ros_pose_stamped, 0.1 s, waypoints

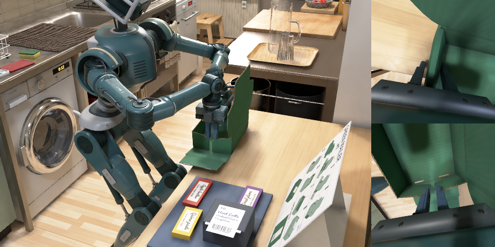R 452 -121 875, 1 0 -100, 100 0 1, 16. L 451 108 826, 38 0 -93, 2 -100 1, 37. Base. Camera 945 -1433 1682, -37 80 -47, 91 40 -2
right_pose: {position: {x: 0.4516, y: -0.1206, z: 0.8746}, orientation: {x: 0.706, y: 0.708, z: 0.006, w: 0.003}}
right_gripper: {position: 0.0161}
left_pose: {position: {x: 0.4508, y: 0.1083, z: 0.8259}, orientation: {x: 0.982, y: 0.010, z: 0.191, w: 0.003}}
left_gripper: {position: 0.0369}
base: {forward: 0.0000, left: 0.0000, turn_left: 0.000}

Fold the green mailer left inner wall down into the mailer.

right_pose: {position: {x: 0.4498, y: -0.1218, z: 0.8674}, orientation: {x: 0.708, y: 0.707, z: -0.001, w: 0.001}}
right_gripper: {position: 0.0174}
left_pose: {position: {x: 0.4515, y: 0.1091, z: 0.8252}, orientation: {x: 0.981, y: 0.012, z: 0.193, w: 0.006}}
left_gripper: {position: 0.0364}
